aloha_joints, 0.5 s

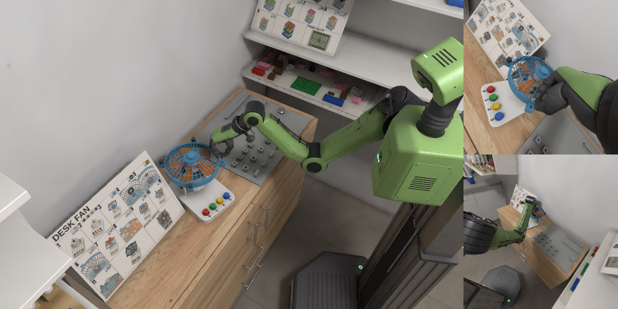R joints 34 -1 100 -97 -1, 614 -147 1018, 0 0 -100, 100 3 0, 7, tips 15 37 124, 24 58 125, 7 59 125, -11 43 55. Torso joints 756. Base. Camera 444 761 2041, 10 -66 -74, -99 -16 1
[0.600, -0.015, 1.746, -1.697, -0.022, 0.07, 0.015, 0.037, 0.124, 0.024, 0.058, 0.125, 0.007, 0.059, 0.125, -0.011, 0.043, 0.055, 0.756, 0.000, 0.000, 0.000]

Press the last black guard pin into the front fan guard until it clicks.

[0.578, -0.015, 1.745, -1.671, -0.013, 0.00, 0.016, 0.051, 0.119, 0.022, 0.051, 0.122, 0.006, 0.052, 0.122, -0.011, 0.043, 0.056, 0.756, 0.000, 0.000, 0.000]
